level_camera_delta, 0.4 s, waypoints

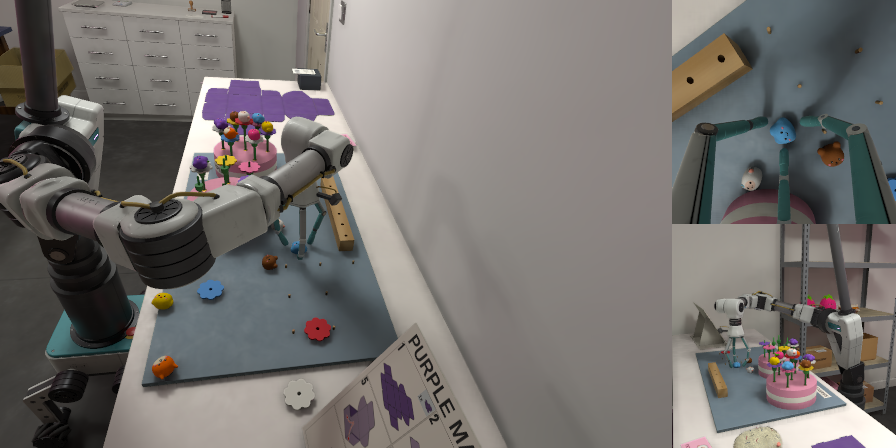R -28 623 689, 0 100 0, -77 0 -64, 56, tips 0 -35 200, 30 17 199, -30 17 200. Base. Camera 652, 7 62 78, 99 -11 0

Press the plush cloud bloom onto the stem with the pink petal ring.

R500500500500500500475t500514500i490494500m512493500 B500500500
